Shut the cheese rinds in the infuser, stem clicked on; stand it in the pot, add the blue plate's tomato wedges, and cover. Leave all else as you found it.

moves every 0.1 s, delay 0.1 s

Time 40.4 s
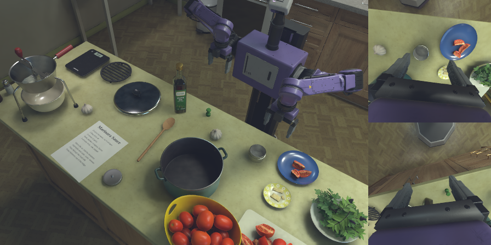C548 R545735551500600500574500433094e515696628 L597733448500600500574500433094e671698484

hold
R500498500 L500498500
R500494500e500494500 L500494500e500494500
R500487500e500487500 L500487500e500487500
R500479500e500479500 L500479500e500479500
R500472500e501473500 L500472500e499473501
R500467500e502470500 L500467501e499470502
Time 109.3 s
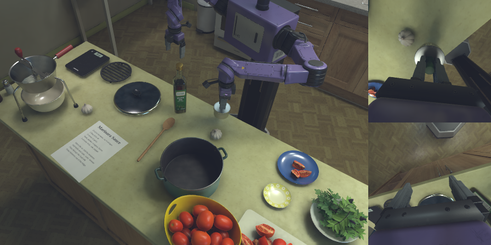C548 R490740588500600500572500431094e495670671 L545744495499600500506500600023e627686484

L460466464500508500500
L460470465499507500500
L466475471499506501500
L474481478499505501500
L485489486
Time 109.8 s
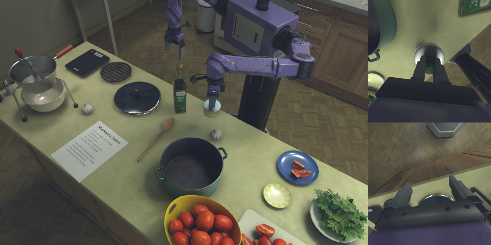C548 R489740588500600500572500431094e495670670 L530731482500600500515500599023e613682488

hold
L498499497
hold
hold
hold
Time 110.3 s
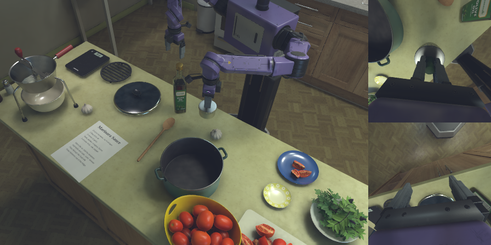C548 R489740588500600500572500431094e495670670 L528729480499600500517500599023e611681489

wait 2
B501500500
hold
B502500501
B502500501
B503500501
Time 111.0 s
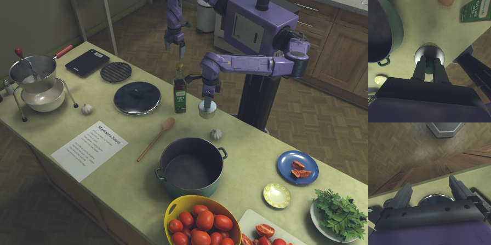C548 R489740587500600500572500431094e494670670 L527729479499600500517500599023e611682488

B503500501
B504500502
B504500502
B504500502
B504500501
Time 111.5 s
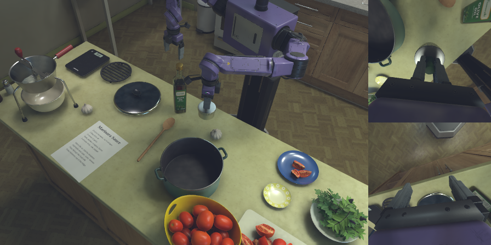C548 R488741586500600500573500431094e492670668 L526729478499600500517500599023e610682487

B504500501
B505500502
B505500502
B505500502
B505500502
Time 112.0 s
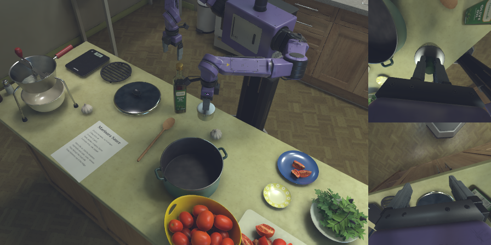C548 R486741583500600500573500432094e490670666 L525729476499600500516500599023e609682485

B506500502
B506500502
B506500502
B506500502
B506500502
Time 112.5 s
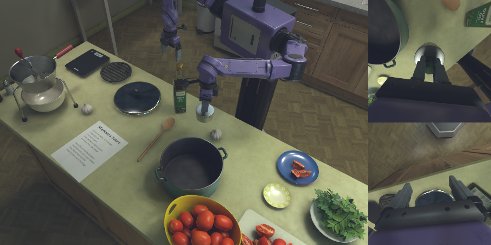C548 R484741581500600500574500432094e487670663 L524729473499600500515500599023e607682484

B505500502
B505500502
B505500502
B505500502
B505500502
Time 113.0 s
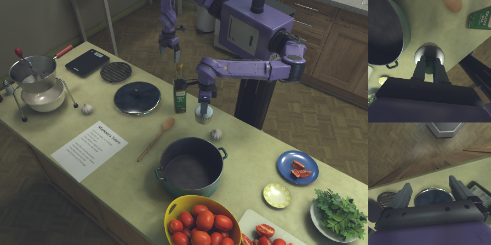C548 R482740578500600500574500433094e485670661 L523729471499600500515500599023e606682482

B505500502
B505500502
B504500501
B504500501
B503500501
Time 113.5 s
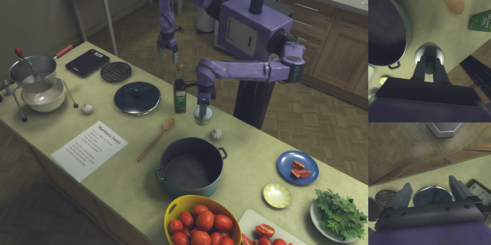C548 R480741576500600500575500433094e483670658 L522729469499600500514500599023e605682480

B503500501
B502500501
B502500501
B502500501
hold
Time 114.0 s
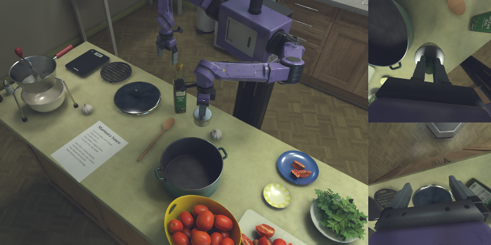C548 R479740574500600500575500434094e482670657 L521729468499600500514500599023e605682480

B501500500
hold
hold
hold
B501500500
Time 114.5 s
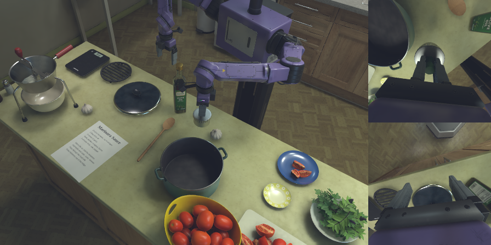C548 R479741574500600500575500434094e481670657 L521729468499600500513500599023e604682479

B502500501
hold
B502500501
B503500501
B504500501
